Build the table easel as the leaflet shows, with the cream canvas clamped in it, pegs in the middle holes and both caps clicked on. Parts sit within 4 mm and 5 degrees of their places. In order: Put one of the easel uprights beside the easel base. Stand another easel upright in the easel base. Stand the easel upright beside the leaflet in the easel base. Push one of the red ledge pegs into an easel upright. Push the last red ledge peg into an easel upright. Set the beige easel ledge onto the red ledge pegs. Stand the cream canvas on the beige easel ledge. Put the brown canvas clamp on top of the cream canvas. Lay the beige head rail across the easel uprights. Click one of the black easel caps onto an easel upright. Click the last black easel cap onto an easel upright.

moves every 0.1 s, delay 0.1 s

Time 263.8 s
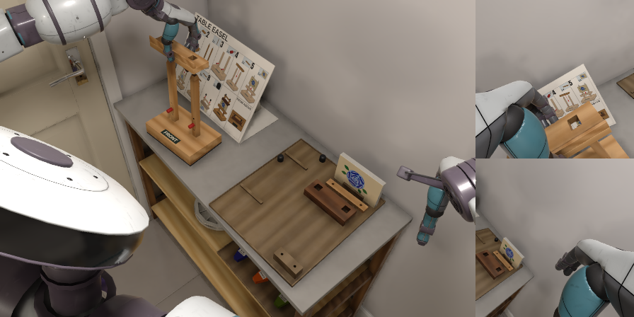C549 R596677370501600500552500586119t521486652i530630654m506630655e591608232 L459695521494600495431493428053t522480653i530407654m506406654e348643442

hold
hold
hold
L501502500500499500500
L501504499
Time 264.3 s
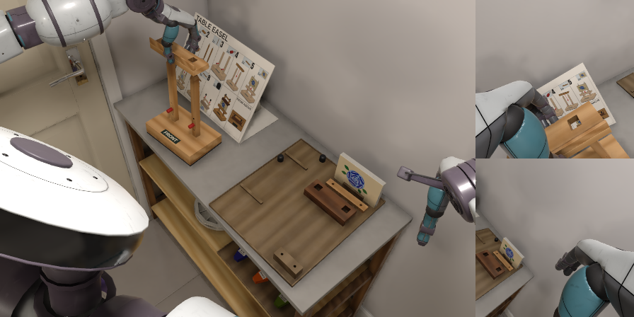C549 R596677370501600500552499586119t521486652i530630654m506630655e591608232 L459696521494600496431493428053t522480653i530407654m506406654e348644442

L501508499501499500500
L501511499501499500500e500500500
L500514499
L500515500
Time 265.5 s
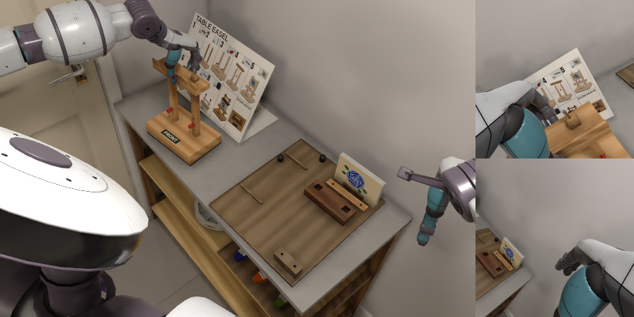C549 R596677370501600500552499586119t521486652i530630654m506630655e591608232 L459715520494600496432493427053t522480653i530407654m506406654e347650442

L498532498
L498533498
L498533498
L499533498e503508501
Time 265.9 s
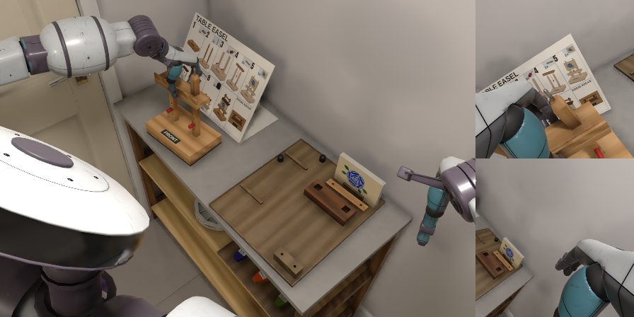C549 R596677370501600500552499586119t521486652i530630654m506630655e591608232 L458729520494600496432493427053t522480653i530407654m506406654e347654442

L498532499
L498531499
L498529498
L499525498
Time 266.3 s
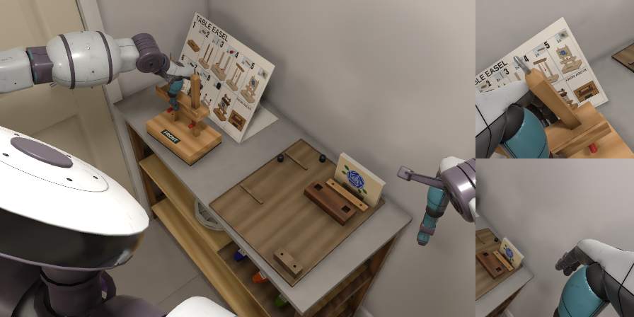C549 R596677370501600500552499586119t521486652i530630654m506630655e591608232 L458742519494600496432493427053t522480653i530407654m506406654e348658442

L499517499
L499513499
L500507500
L500504500
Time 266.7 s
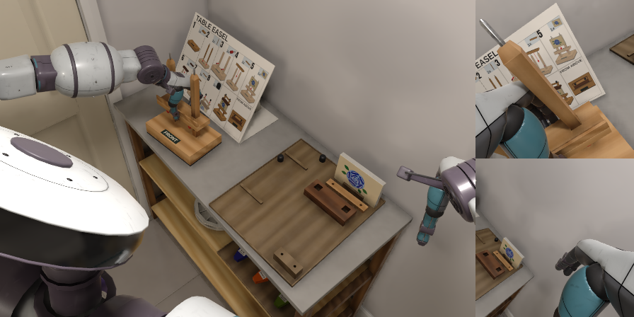C549 R596677370501600500552499586119t521486652i530630654m506630655e591608232 L457750518494600496432493427053t522480653i530407654m506406654e349662442

hold
hold
L500500500
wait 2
Lt501485499i500510499m500506499
Lt501500500i500501500m500501500
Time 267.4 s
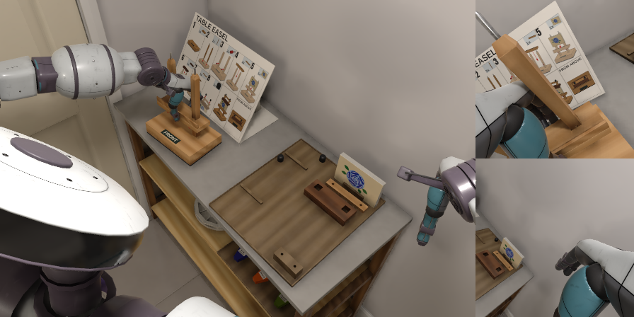C549 R596677370501600500552499586119t521486652i530630654m506630655e591608232 L457752518494600496432494427053t522480653i530407654m506406654e349662442

Lt500501500i500499500m500499500
hold
Lt500499500i500499500m500499500
Lt500500499i500499500m500499500
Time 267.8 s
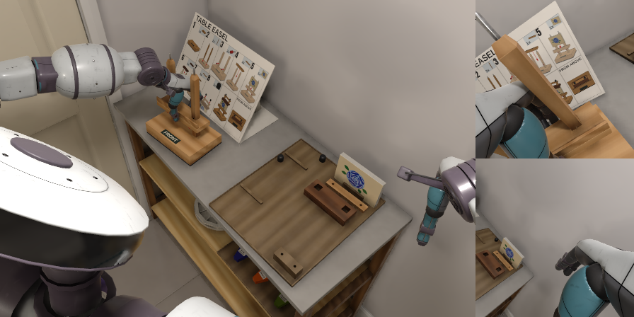C549 R596677370501600500552499586119t521486652i530630654m506630655e591608232 L457752518494600496432494427057t522483653i530406655m506405654e349662442

Lt500504500i500495500m500494500
Lt500507500i500491500m500492500
Lt500506500
Lt500502500i500496500
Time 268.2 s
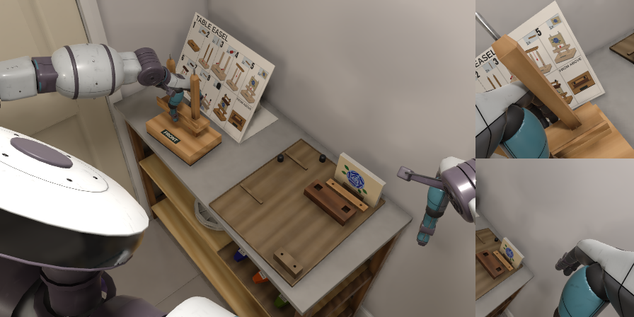C549 R596677370501600500552499586119t521486652i530630654m506630655e591608232 L457752518494600496432494427065t522486653i530401655m506400654e349662442

Lt500499500
hold
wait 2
L500495500
L500489500
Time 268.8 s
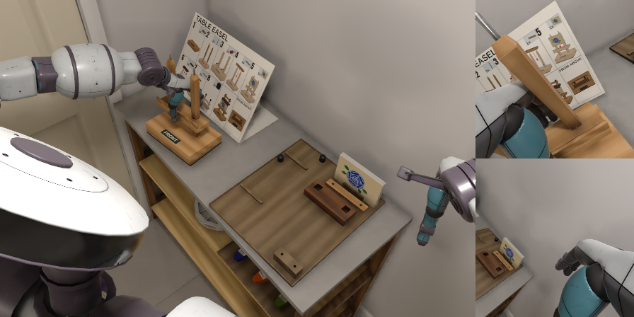C549 R596677370501600500552499586119t521486652i530630654m506630655e591608232 L457752518494600496432494427070t522488653i530397655m506397654e349662442

L500480499e496489499
L497474497
L490470490
L483472481
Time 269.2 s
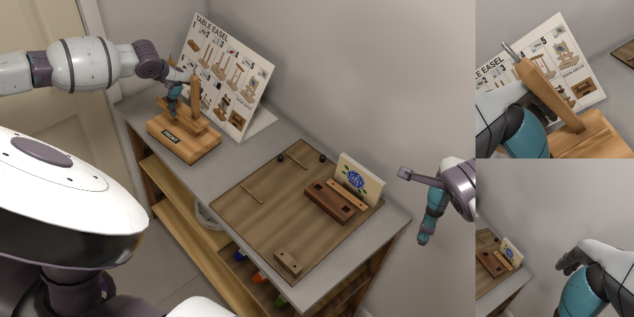C549 R596677370501600500552499586119t521486652i530630654m506630655e591608232 L456743518494600497432494427070t522488653i530397655m506397654e348659442

L479475471
L480479465t500497500i500502500m500502500
L493486462t500494500i500505500m500505500
L511492461t500491500i500508500m500508500e492495495
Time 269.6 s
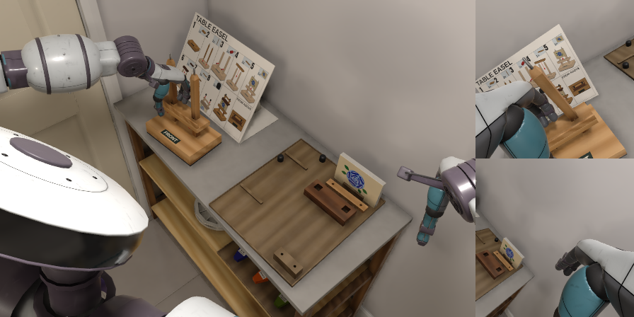C549 R596677370501600500552499586119t521486652i530630654m506630655e591608232 L448733506495600497432494427068t522486653i530398655m506398654e335655436

L529499461500501500500t500489500i500510500m500510500e508497505
L540502462t500489500i500511500m500511500e516500510
L544505461500501500500t500490500i500511500m500511500e523504514
L543503461500501500500t500491500i500511500m500510500e524505514
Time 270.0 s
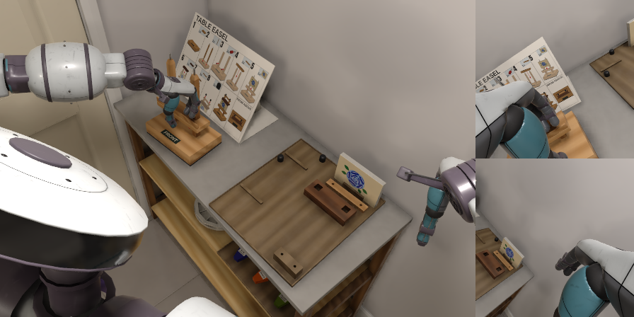C549 R596677370501600500552500586119t521486652i530630654m506630655e591608232 L460733490495600498432495427043t522474653i530410655m506410654e336654436

L543504462500502500500t500493500i500505500m500505500e527506515
L544503465t500498500i500504500m500504500e532505516
L547504470500501499500t500497500e537505517
L551504474500501499500t500498499i500504499e542506518
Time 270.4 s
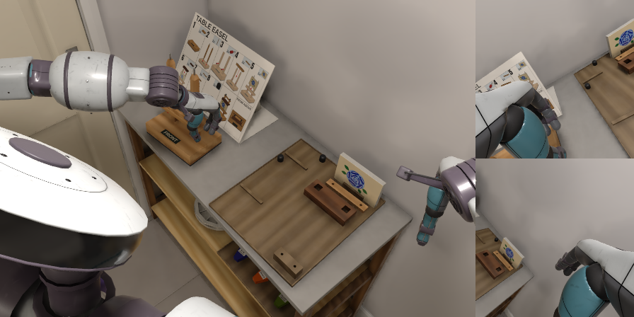C549 R596677370501600500552499586119t521486652i530630654m506630655e591608232 L478734475495600498430495428029t522467653i530418655m506418654e347657442

L554504479t499500500i500501500e547506518
L554504481500501499500t499499500i500499500e550507516
L554503483501501499500e551506514
L554504482t500499500i500499500e552507512
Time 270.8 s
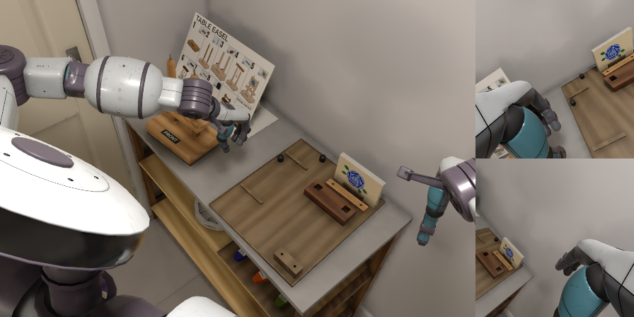C549 R596677370501600500552500586119t521486652i530630654m506630655e591608232 L500736466497600498429496429026t521466653i530419655m506419654e366659449

L555505482501502499500e554508509
L555503483e553507506
L555503483e554507504
L555504483e554507502
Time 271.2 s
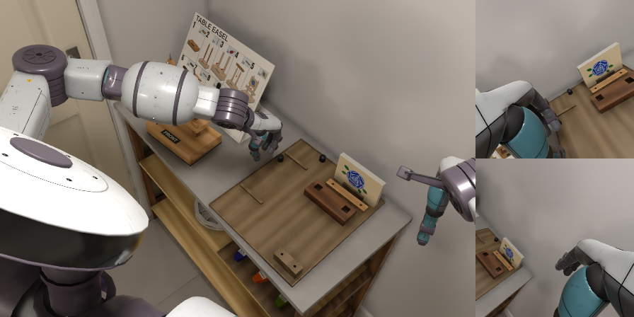C549 R596677370501600500552499586119t521486652i530630654m506630655e591608232 L522737459497600499428497431026t521465653i530419655m506419654e388662453

L555504484501501499500e554507499
L556503488e553506496
L556503493501502499500e553506494
L556504498e552506492
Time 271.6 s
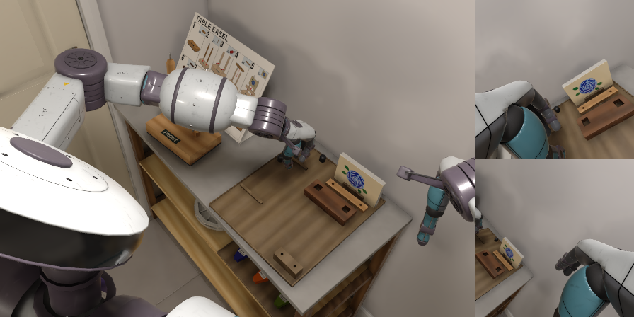C549 R596677370501600500552500586119t521486652i530630654m506630655e591607232 L545739453497600499427498431026t521465653i530419655m506419654e410664452

L556504502e552505490
L557503505501501498500e552505487
L558503506e552505483
L557503507e552505480
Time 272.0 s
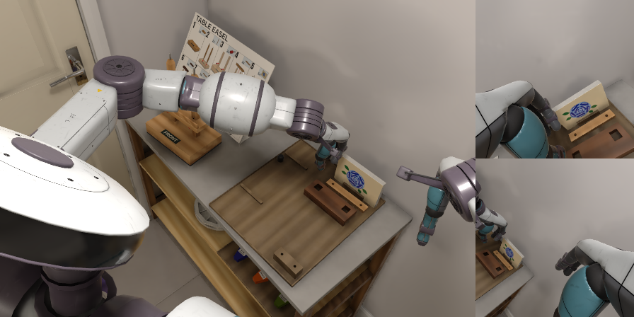C549 R596677370501600500552500586119t521486652i530630654m506630655e591608233 L571740454498600500426498433026t521465653i530419655m506419654e438667446

L555504506501501498500e551505478
L550505505e546506478
L539502505
L526501504
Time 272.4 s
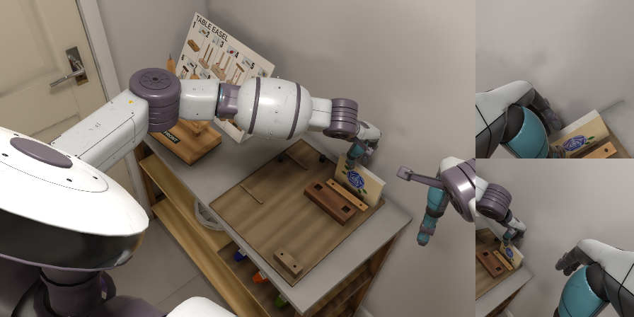C549 R596677370501600500552500586119t521486652i530630654m506630655e591607233 L590742455499600500425499434026t521465653i530419655m506419654e454668439

L512500503
L504499501
Lm500496501
Lm500496501
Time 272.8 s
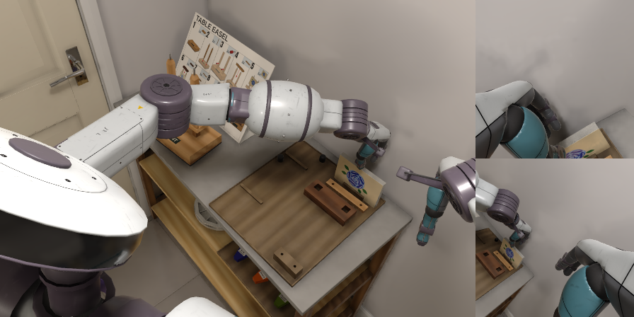C549 R596677370501600500552499586119t521486652i530630654m506630655e591608232 L594742456500600500426500433024t521465653i530419655m506422654e460669435

Lm500495501
L500503502m500494501
L500509503
L500517503m500493501
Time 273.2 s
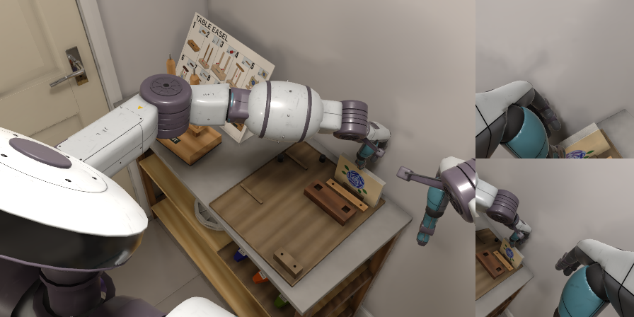C549 R596677370501600500552499586119t521486652i530630654m506630655e591608232 L595742456501600501426501433025t521465653i530419655m506421654e460669435

L501526503500502501500
L501526503m500494500
L501522504e504507496
L501517504m500493501
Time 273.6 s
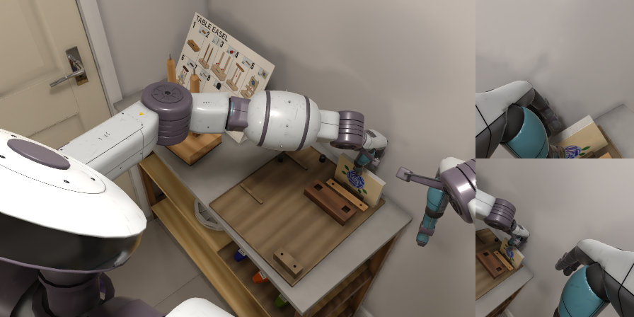C549 R596677369501600500552499586119t521486652i530630654m506630655e591608232 L594750456501600502425503434025t521465653i530419655m506421654e460674434

L501513504
L501510504t500497500i500503500m500500501
Lt500496500i500505500m500504500
Lt500496500i500505500m500504500
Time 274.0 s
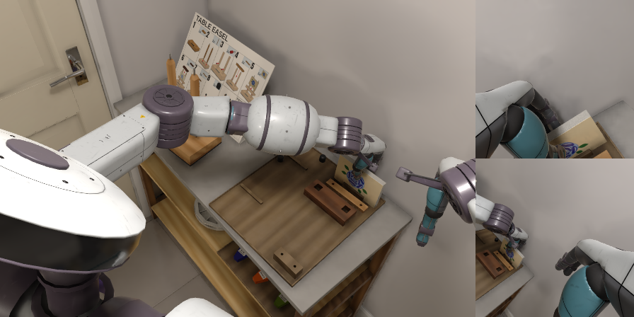C549 R596677370501600500552499586119t521486652i530630654m506630655e591608232 L595754456502600503425503434023t521464653i530420655m506421654e460675433

Lt500496500i500505500m500504500
Lt500497500i500505500m500503501
Lt500499500i500505500m500504501
Lt500502500i500505500m500499500
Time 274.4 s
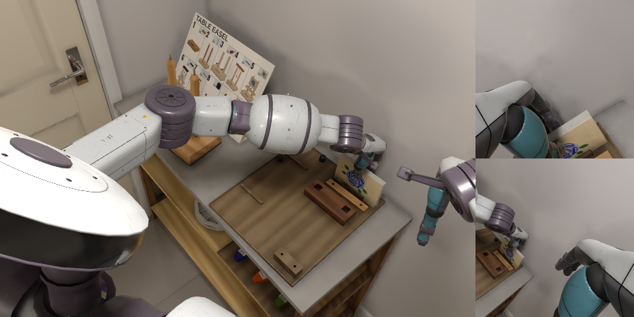C549 R596677370501600500552499586119t521486652i530630654m506630655e591608232 L595754456500600502425501434014t521461653i530426655m506426655e461675433

Lt500496499i500502499m500501499
Lt501489497i500504498m500502498
Lt501483495i499507497m500505498
Lt501484496i499509497
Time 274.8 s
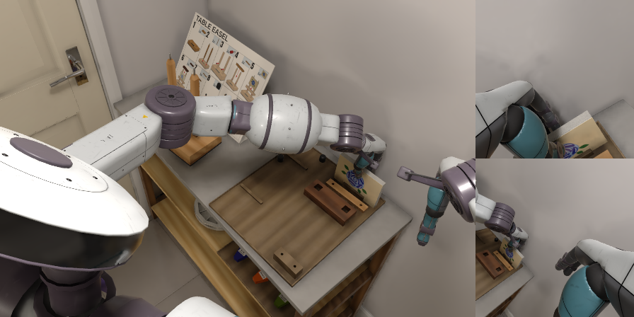C549 R596677370501600500552499586119t521486652i530630654m506630655e591608232 L595754456500600501425501434012t522460653i530427654m506427654e461675433

Lm500505498
L500500500
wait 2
L500497500
L500493500
L499483500
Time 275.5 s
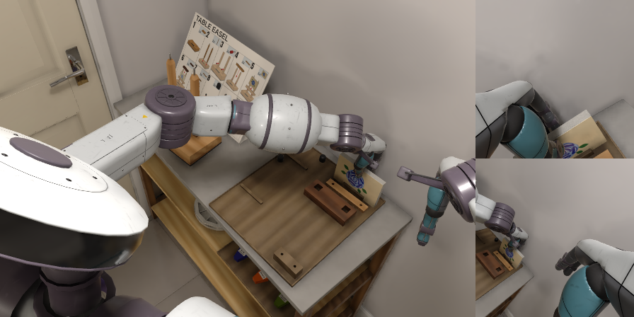C549 R596677370501600500552499586119t521486652i530630654m506630655e591608232 L595754456500600501425501434011t521458653i529427655m506427654e461675433

L497474498
L491466494e488480511
L483463490e481478515
L473462486e472477519
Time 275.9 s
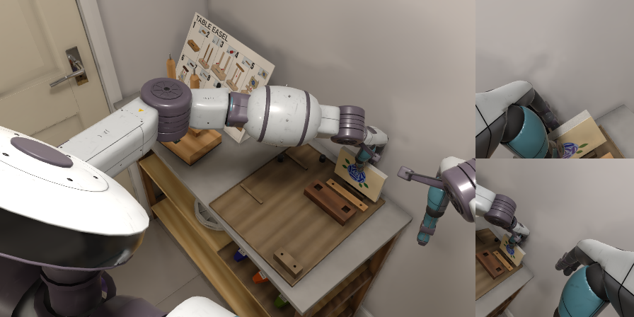C549 R596677370501600500552499586119t521486652i530630654m506630655e591608232 L593745455500600501425501434011t521458653i529427655m505427654e459671435

L465465481499499501500e466480520
L460465479e464480520
L459466477e464480517
L458466477e465479515
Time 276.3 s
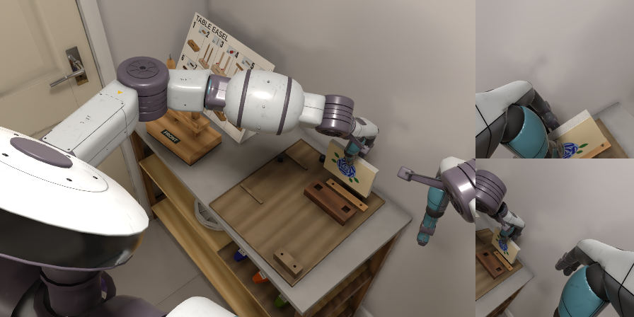C549 R596677370501600500552499586119t521486652i530630654m506630655e591608232 L581730449500600502425501434011t521458653i529427655m505427654e446662443

L459465477498499502500e466479512
L458467477e468481511
L459466477e468480509
L457470480e467482508
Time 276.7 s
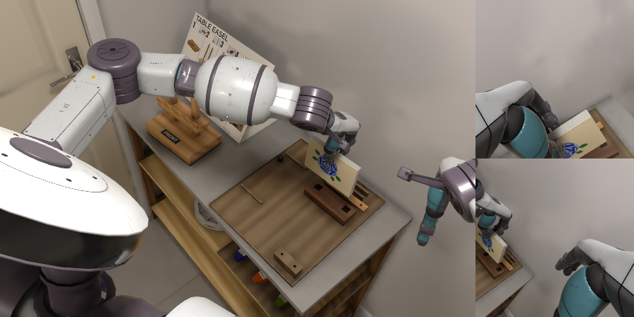C549 R596677370501600500552499586119t521486652i530630654m506630655e591608232 L564716440500600501426501433011t521458653i529427655m505427654e431654449

L456472486499499502500e465483507
L453482497e460489507
L451489506e453493506
L448496515498499502500e447497504
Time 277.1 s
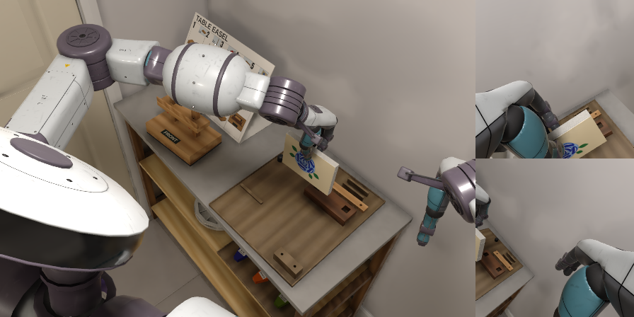C549 R596677370501600500552499586119t521486652i530630654m506630655e591608232 L546706434499600500427500432011t521458653i529427655m505427654e416648452

L446499519e444498502
L445501522e442500499
L445502521499499501500e442501497
L447499521499499501500e443500494
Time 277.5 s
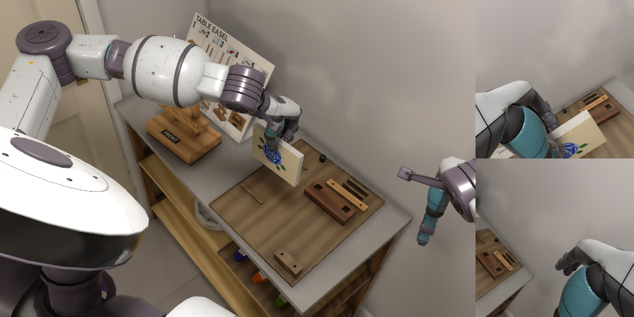C549 R596677370500600500552500586119t521486652i530630654m506630655e591608232 L525705441498600499427498431011t521458653i529427655m505427654e394647454

L447501520e444501491
L447500521499499501500e444500488
L446500522e444500484
L446501521499499502500e446501483
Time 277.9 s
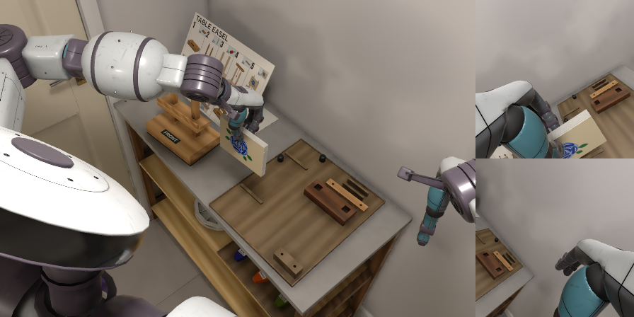C549 R596677370501600501552499586119t521486652i530630654m506630655e591608232 L503705450498600498428497431011t521458653i529427655m505427654e370647450

L447499521e447500480
L447502520499499501500e449501478
L448500522e449500475
L451502525499499501500
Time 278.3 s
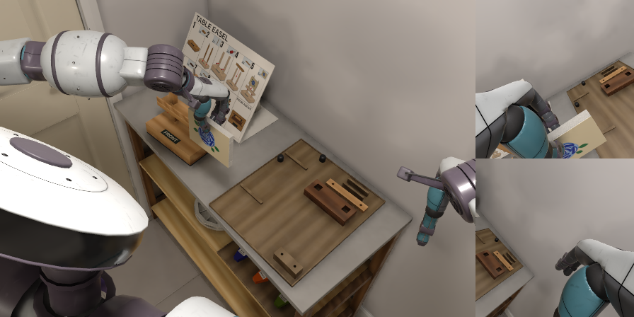C549 R596677370501600500552499586119t521486652i530630654m506630655e591608232 L481705458497600497429496430011t521458653i529427655m505427654e348648442

L456502529t500487496
L465505537499499501500
L474507544
L482509551500499501500e497500498
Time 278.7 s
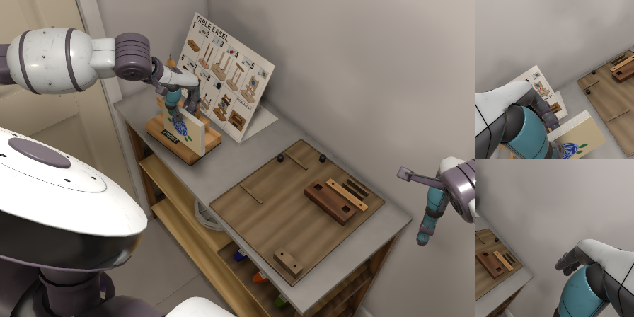C549 R596677370501600500552499586119t521486652i530630654m506630655e591608232 L463706470496600496430494429011t521458653i529427655m505427654e332649434

L485510554500499501500
L486509555
L486509555
L487509553
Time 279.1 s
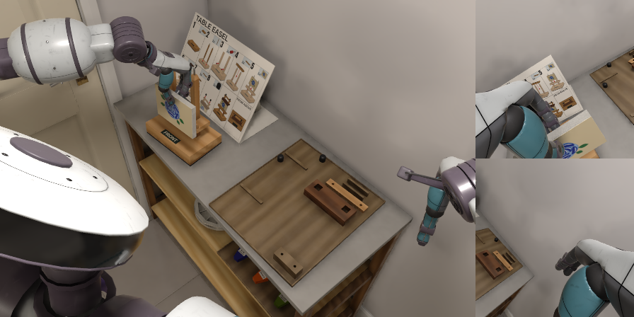C549 R596677370501600500552499586119t521486652i530630654m506630655e591608232 L456710491495600495430493429011t521458653i529427655m505427654e333650434

L489509549500499500500
L494509541e513501508
L499510532e513500508
L504509520
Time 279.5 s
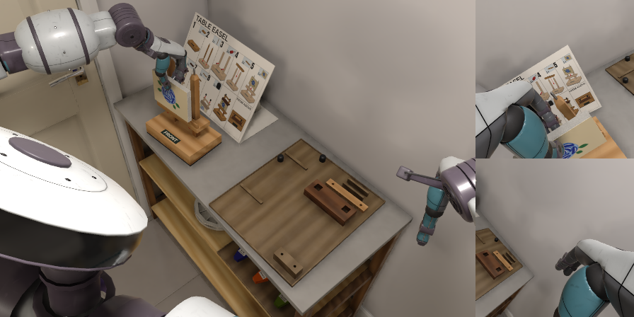C549 R596677370501600500552499586119t521486652i530630654m506630655e591608232 L451714511495600494431492428011t521458653i529427655m505427654e337652437

L506507512
L507504506
L505504504
hold
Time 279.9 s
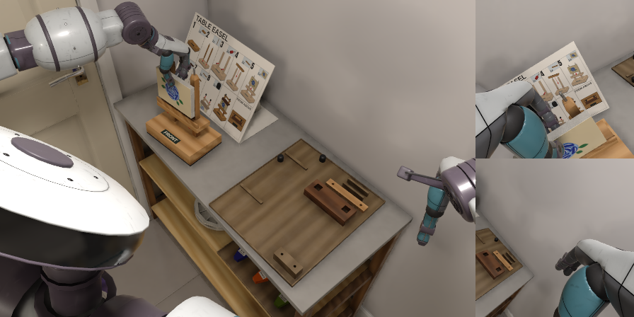C549 R596677370501600500552499586119t521486652i530630654m506630655e591608232 L453717518495600495431492428011t521458653i529427655m505427654e342652439

hold
hold
hold
L501500500
L501501501
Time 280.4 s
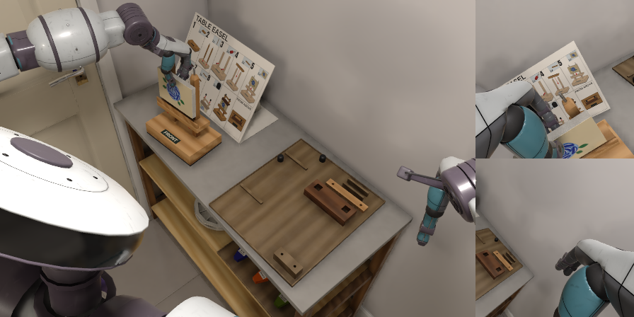C549 R596677370501600500552499586119t521486652i530630654m506630655e591608232 L454718518495600495431493428011t521458653i529427655m505427654e343652440

L502502501501501499500
L502503502
L503504501
L503504501
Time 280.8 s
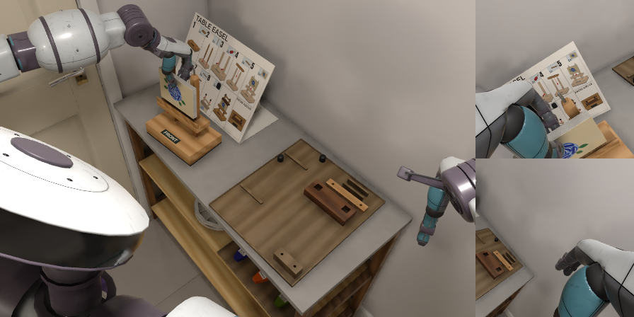C549 R596677370501600500552499586119t521486652i530630654m506630655e591608232 L455719519495600496430494428011t521458653i529427655m505427654e343653440

L502505501
L501505501
L500505500
L500505499
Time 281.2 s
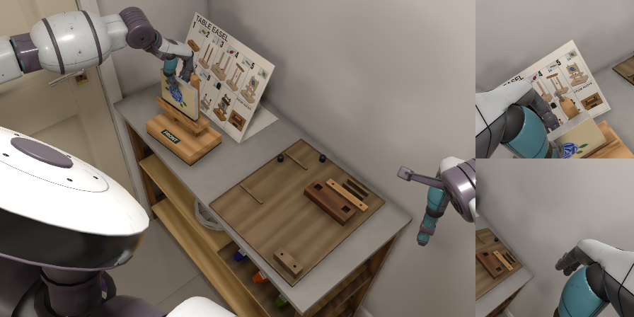C549 R596677370501600500552499586119t521486652i530630654m506630655e591608232 L455721519495600496430494428011t521458653i529427655m505427654e344654440

L499505499
L499506500
L500506500
L500506500
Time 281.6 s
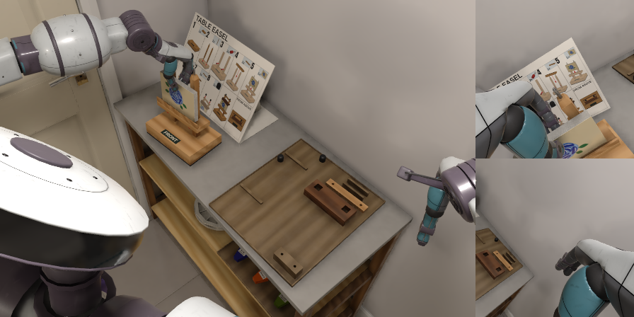C549 R596677370501600500552499586119t521486652i530630654m506630655e591608232 L455724519495600496430494428011t521458653i529427655m505427654e344655440

L500505500
L500504500
L500503499
L500502499
